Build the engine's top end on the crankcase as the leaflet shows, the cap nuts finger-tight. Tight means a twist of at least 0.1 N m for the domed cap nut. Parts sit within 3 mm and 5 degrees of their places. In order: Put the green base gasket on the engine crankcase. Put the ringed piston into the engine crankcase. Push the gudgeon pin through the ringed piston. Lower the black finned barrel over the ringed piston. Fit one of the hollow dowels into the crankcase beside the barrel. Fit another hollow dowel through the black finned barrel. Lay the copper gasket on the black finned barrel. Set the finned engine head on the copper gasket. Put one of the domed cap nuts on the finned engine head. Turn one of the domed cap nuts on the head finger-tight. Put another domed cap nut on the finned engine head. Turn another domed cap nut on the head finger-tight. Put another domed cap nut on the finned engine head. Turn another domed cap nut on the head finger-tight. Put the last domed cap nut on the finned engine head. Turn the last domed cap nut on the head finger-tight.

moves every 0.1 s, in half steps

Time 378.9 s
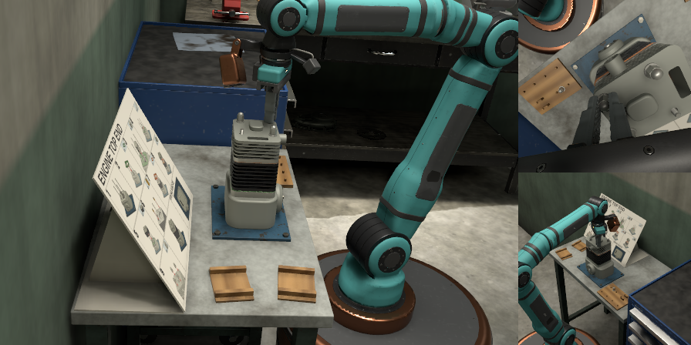C527 R517626565500600500461500408012

R502498500500630500500
R502498500500632500500
R502500500500632500500
R502500500500632500500
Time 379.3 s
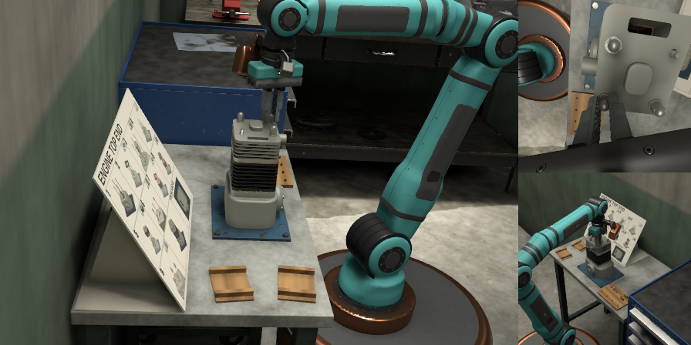C527 R517626565500600500406500467012

R502500500500632500500
R502500500500632500500
R502500500500632500500
R502500500500610500500
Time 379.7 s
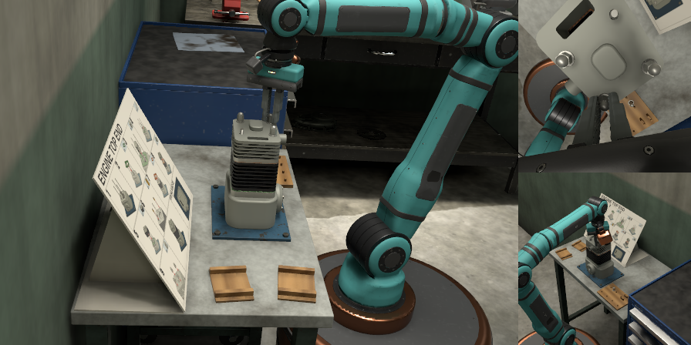C527 R517627565499600500412499547012

R502498500500568500500
hold
hold
hold
